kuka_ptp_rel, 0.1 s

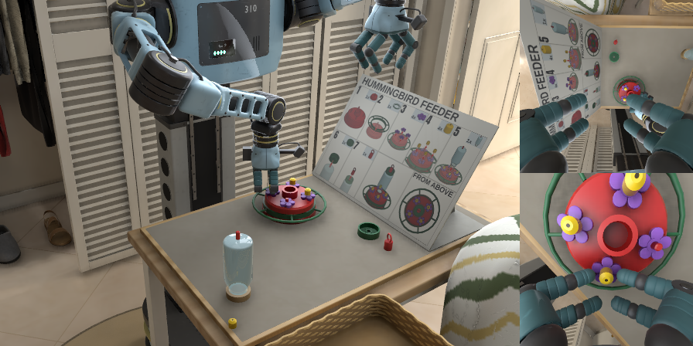R joints 83 17 -117 119 -112 68 -41, 279 -17 53, 0 0 -100, 85 -52 0, 23, tips 19 -20 109, 19 19 109, -19 13 106, -19 -13 106. L joints 119 42 -98 101 -66 98 -31, 446 157 378, 0 0 -100, 0 -100 0, 45, tips 19 31 115, 19 -31 115, -19 -31 115, -19 31 115. Torso joints 728. Base. Camera 1225 -672 711, -73 50 -46, 55 83 1

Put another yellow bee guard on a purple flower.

R: GRIP(29.1)
R: SET_thumb({thumb_x 0.0, thumb_y 1.8, thumb_z 0.1})
R: SET_index({index_x 0.0, index_y -2.7, index_z 0.3})
L: GRIP(45.6)
